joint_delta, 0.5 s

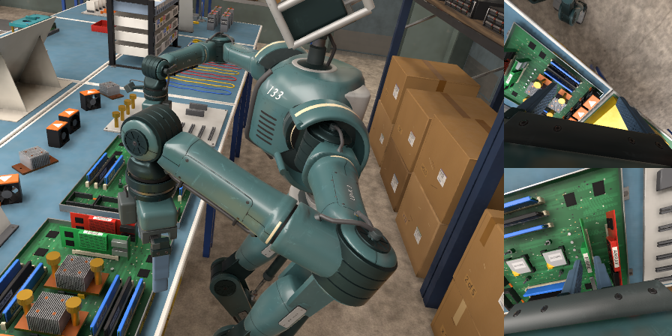R joints 82 65 -85 118 -94 89 66, 395 -271 80, 0 0 -100, -21 -98 0, 22. L joints 99 85 -78 113 -80 109 -134, 351 408 219, 0 0 -100, -26 97 0, 110. Torso joints 368. Base. Camera 312 913 679, -16 -85 -50, -99 12 12

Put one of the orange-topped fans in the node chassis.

R545499538501554560502500 B500500500
